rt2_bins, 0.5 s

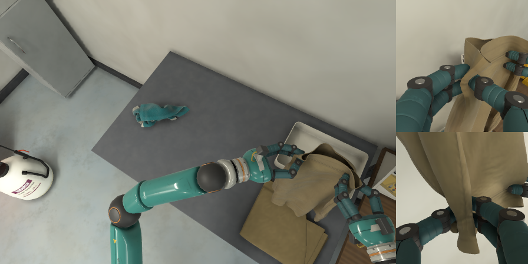R 695 -73 518, 74 65 -19, -63 76 16, 0, tips 0 -10 143, 12 6 146, -12 9 147. L 694 59 517, 73 -66 -19, -64 -75 16, 0, tips 0 12 145, 12 2 145, -12 -1 145. Base. Camera 423 115 1170, 28 29 -92, 53 -84 -10

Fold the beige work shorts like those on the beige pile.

0 129 128 128 127 128 127 255 128 128 128 128 128 128 128 128 128 129 128 128 128 128 129 255 128 128 128 128 128 128 128 128 128 128 128 128
